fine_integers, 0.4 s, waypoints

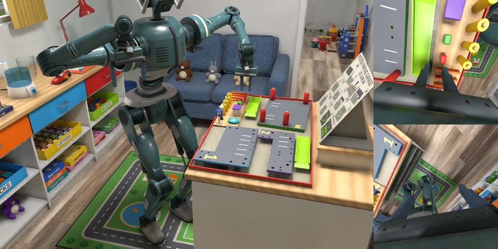R 239 -313 347, 0 -1 -100, -19 -98 1, 110. L 250 395 112, 1 0 -100, -90 -43 -1, 31. Base. Camera 1329 -993 800, -67 59 -46, 68 74 -3
23872,-31282,34679,31197,-3046,-64,11000,24974,39473,11231,-26498,16753,-159,3075,0,0,0

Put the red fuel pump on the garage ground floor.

23866,-31245,34720,31199,-3049,-58,11000,23322,38061,10047,-26952,16009,-163,3075,1,-4,0
